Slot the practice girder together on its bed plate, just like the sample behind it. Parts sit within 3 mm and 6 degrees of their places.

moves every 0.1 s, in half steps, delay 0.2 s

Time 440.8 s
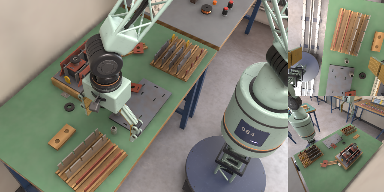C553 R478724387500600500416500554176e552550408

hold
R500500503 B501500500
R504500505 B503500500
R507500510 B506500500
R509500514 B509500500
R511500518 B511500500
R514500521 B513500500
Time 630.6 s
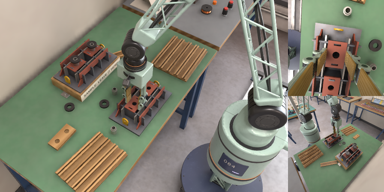C553 R498770447500600500416500555054e564589433

R498502496
R498504496
R498506499
R499506502
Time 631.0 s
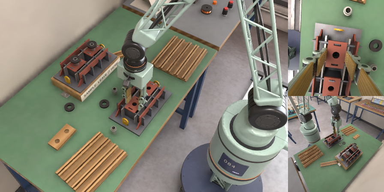C553 R497771446500600500416500555054e564589433

R500506500
R500506500
R500504500
hold
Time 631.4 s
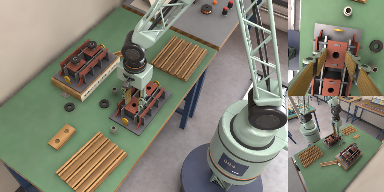C553 R497772446500600500416500555054e563590433

hold
R500500500
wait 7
R500500500500500500516
hold
hold
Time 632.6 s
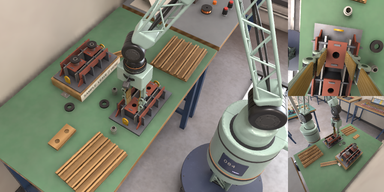C553 R497772446500600500416500555054e563590433

hold
hold
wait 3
R500490500
R498478499
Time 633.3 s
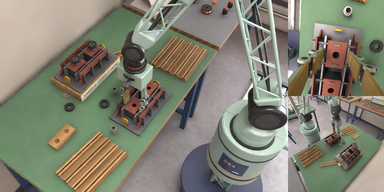C553 R497772446500600500416500555070e563590433

R493456492
R483444482
R467448463
R454470448
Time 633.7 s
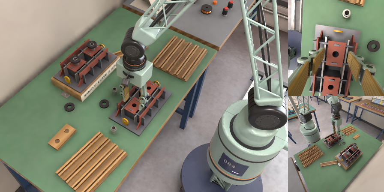C553 R496764444499600500416499555070e569587431

R442506437
R440534433
R442552437
R450552443
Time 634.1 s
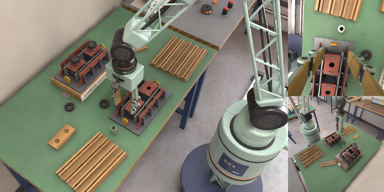C553 R485763432500600501417500555070e562590425

R461548456
R472542467498498503500
R483530480
R490520487
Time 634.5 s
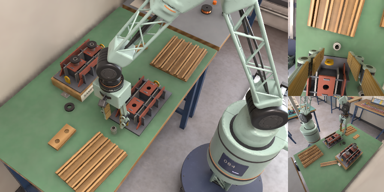C553 R476773423501600501416500555070e549596421

hold
R498504499
hold
hold
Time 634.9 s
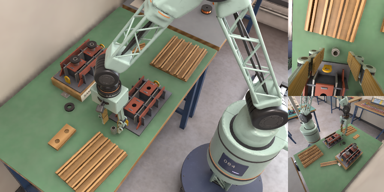C553 R475776421500600500416500554070e547597420

R500508500500500500475
R500516500
R500532500
R502542501
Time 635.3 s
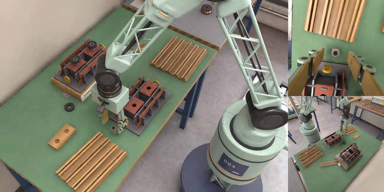C553 R475778421500600500416500554067e546598420

R500542500
R500534500
R500522500
R500514500
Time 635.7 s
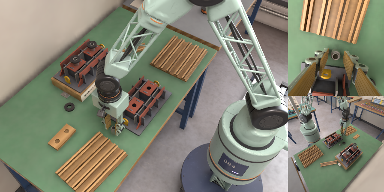C553 R475786421500600500416500554045e539602421

hold
R500502500
hold
hold
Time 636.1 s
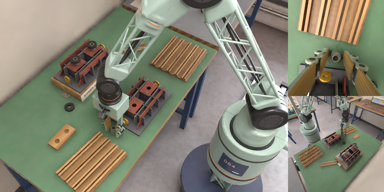C553 R475787421500600500416500554045e538603420

R500502500500500500460
R500500500500500500460
R500500500500500500460
R500500500500500500460
R500500500500500500471
hold
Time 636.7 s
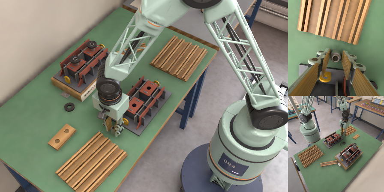C553 R475787421500600500416500554026e538603421

hold
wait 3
R500492500
R500480500
R502458501
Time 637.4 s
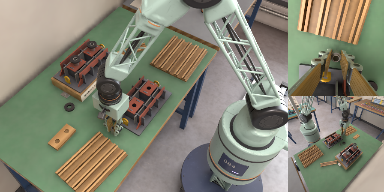C553 R475787421500600500416500554026e538602421

R502440504
R515426516500500500500
R527422530502500501500
R543426547502502504500
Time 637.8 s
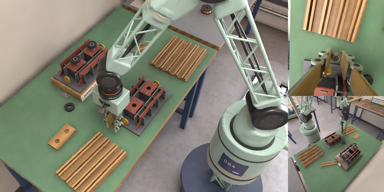C553 R476776423499600500416499554026e548596421

R550436557503502502500
R556450562504500501500
R555460561506500502500
R551486555506502502500
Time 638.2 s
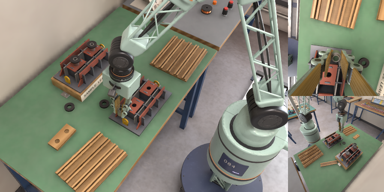C553 R488761435495600501416495555026e567588426

R546508549506500502500
R533528539
R524530528506500499500
R514528515
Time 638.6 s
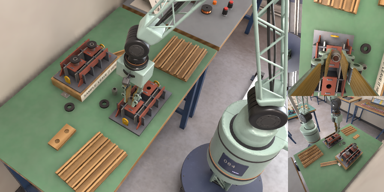C553 R496762444492600503416492554026e575585429

R507518508
hold
hold
hold
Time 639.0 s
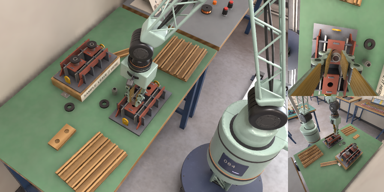C553 R498766446493600505417491555026e572586430

hold
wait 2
R501506498
R501512498
R500514500500500503500
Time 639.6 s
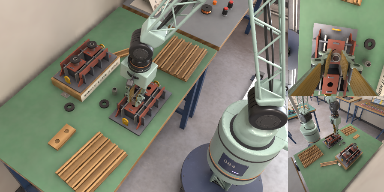C553 R498766446493600505417491555026e572586430

R500510500
R501506498
R500504500498500499500
R500504500498500496500
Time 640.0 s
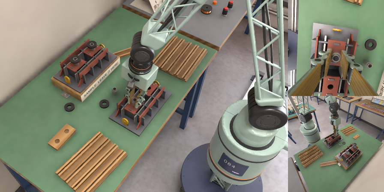C553 R498769446492600505417490555026e570587430

R499504502496500492500
R499506502494500491500
R498508503493500490500
R497504500495500494500
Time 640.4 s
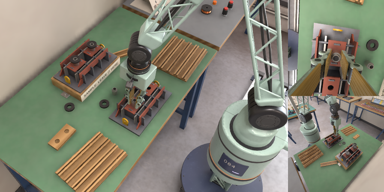C553 R498770446496600503416496555026e567588431

hold
hold
R500502500500500500500
hold
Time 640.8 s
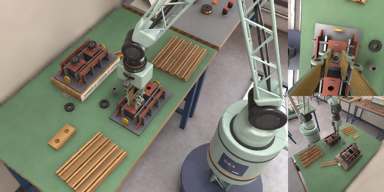C553 R497770446499600500416499555026e565589432

hold
R500500500
hold
hold
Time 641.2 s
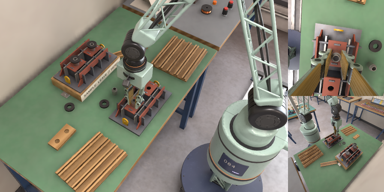C553 R497770446499600500416499555026e565589433

hold
R500500500500500500519
hold
hold
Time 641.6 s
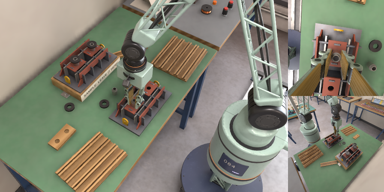C553 R497770446500600500416500555028e565589433

hold
hold
hold
R500490500
R500476500
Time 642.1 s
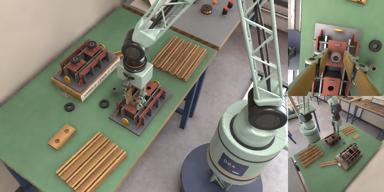C553 R497770446500600500416500555045e565589433

R498452503
R493436510
R481432526
R463448543
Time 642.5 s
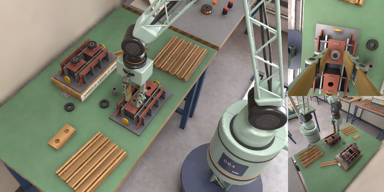C553 R496759447499600500416499555045e572586431

R451482559
R445514567
R442544571
R442558571
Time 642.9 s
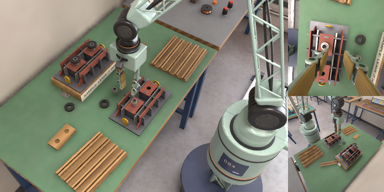C553 R486757460500600499416501555045e569588436

R445562567
R451558559503498502500
R465552544
R478548529
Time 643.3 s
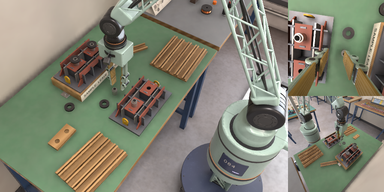C553 R475769473501600498416502554045e552597446

R489536514
R495524506
hold
hold
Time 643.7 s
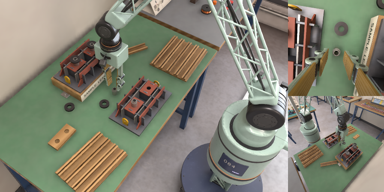C553 R473775475501600499416501554045e545601450

hold
hold
hold
R500508500
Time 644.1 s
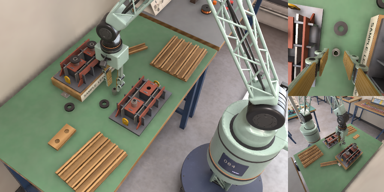C553 R473775475500600500416500554045e546601449

R500518500
R499534502
R500542500
R500542500
R500534500
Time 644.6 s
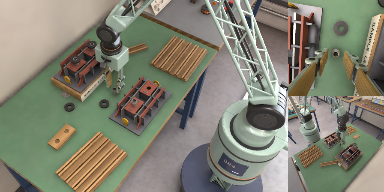C553 R473780476500600500416500554045e541604451

R500522500
R500514500
R500508500
hold
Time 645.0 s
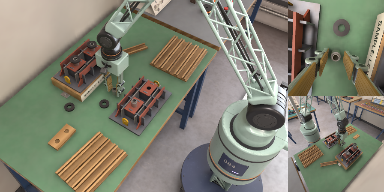C553 R473787475500600500416500554045e538607452

R500500500
hold
hold
hold
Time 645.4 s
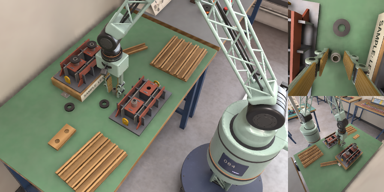C553 R473787475500600500416500554045e538607452

R500500500500500500460
R500500500500500500460
R500500500500500500460
R500500500500500500469
hold
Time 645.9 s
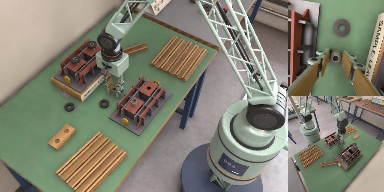C553 R473787475500600500416500554026e538607452

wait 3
R500488500
R500474500
R500448500
R503428500
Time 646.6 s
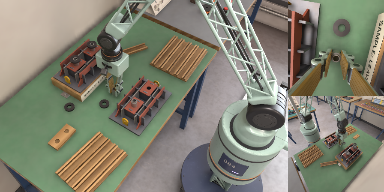C553 R473786475500600500416500554025e539605452

R520416497
R538420496502500501500
R566438495
R590454490503502502500
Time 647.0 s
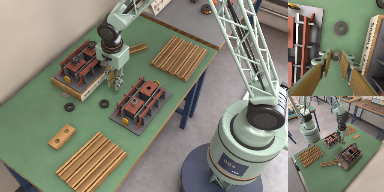C553 R475771475499600500416499554025e552597447

R604466488502502504500
R608470488503500502500
R602482491503500500500
R589500491501502498500
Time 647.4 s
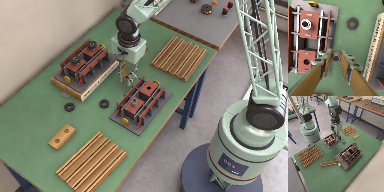C553 R494761473494600503416493555025e574587442

R569518491501502498500
R548530496501500498500
R527528498
R516520499
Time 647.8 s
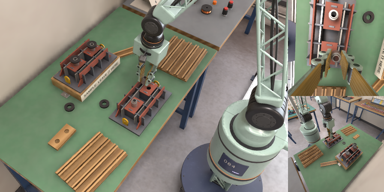C553 R511762471491600504417490555025e583583440

hold
hold
hold
hold
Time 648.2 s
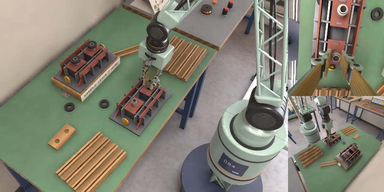C553 R514766471493600504417491555025e581584441

R500506500
R500512500502500501500
R500512500
R501508498
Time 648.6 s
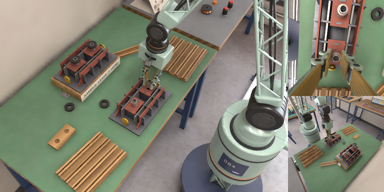C553 R514767471493600505417491555025e580584441

R500506500
R500506500
R500504500497500498500
R500504500495500494500
